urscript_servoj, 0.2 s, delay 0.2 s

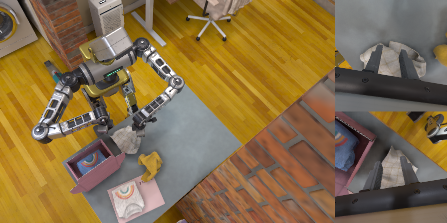R joints 85 56 -79 135 93 -97 26, 307 -179 137, 0 0 -100, -80 61 0, 36. L joints 83 12 -90 93 83 -88 -36, 407 -18 68, 0 0 -100, 89 -46 0, 34. Torso joints 430. Base. Camera 874 -293 1546, -30 30 -90, 57 82 8
servoj([1.4803, 0.9710, -1.3795, 2.3535, 1.6193, -1.6874, 0.4613]) # right
rq_move(171) # right
servoj([1.4475, 0.2050, -1.5790, 1.6182, 1.4524, -1.5432, -0.6334]) # left
rq_move(175) # left
set_torso([0.430])
set_base([0.000, 0.000, 0.0000])

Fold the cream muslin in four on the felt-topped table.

servoj([1.4801, 0.9701, -1.3790, 2.3531, 1.6192, -1.6878, 0.4552]) # right
servoj([1.3957, 0.1691, -1.6137, 1.5482, 1.4026, -1.4944, -0.6854]) # left
set_base([0.000, 0.000, 0.0002])
